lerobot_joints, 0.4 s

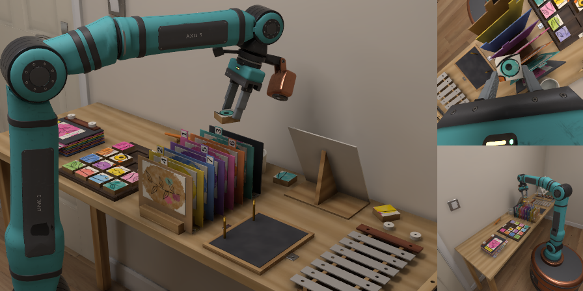R joints 33 0 91 1 109 2, 496 -275 259, -28 20 -94, 57 82 1, 49. Camera -798 -1003 817, 79 47 -40, 51 -86 0
{"j1.pos": 32.7, "j2.pos": -0.4, "j3.pos": 91.3, "j4.pos": 1.1, "j5.pos": 109.3, "j6.pos": 2.3, "grip.pos": 45}

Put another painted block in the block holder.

{"j1.pos": 20.2, "j2.pos": -4.7, "j3.pos": 96.1, "j4.pos": -8.8, "j5.pos": 107.7, "j6.pos": -27.5, "grip.pos": 36}
